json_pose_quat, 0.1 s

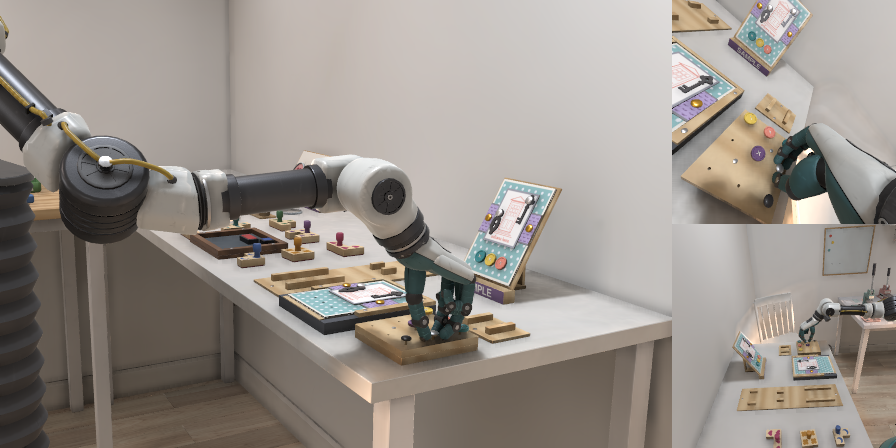R 499 -592 35, 0 0 -100, 98 -21 0, 9, tips 15 35 125, 24 58 126, 6 59 125, -10 40 66, -22 39 59. Base. Camera -246 -1261 379, 64 74 -20, 76 -65 1
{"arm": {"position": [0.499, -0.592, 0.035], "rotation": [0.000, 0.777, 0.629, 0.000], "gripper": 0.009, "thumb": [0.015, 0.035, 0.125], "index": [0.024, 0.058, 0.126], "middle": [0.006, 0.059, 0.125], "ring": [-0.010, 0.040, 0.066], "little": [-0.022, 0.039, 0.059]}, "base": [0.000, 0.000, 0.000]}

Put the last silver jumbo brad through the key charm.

{"arm": {"gripper": 0.006, "thumb": [0.015, 0.037, 0.124], "index": [0.023, 0.057, 0.125], "middle": [0.006, 0.059, 0.124], "ring": [-0.010, 0.040, 0.064], "little": [-0.021, 0.039, 0.058]}}
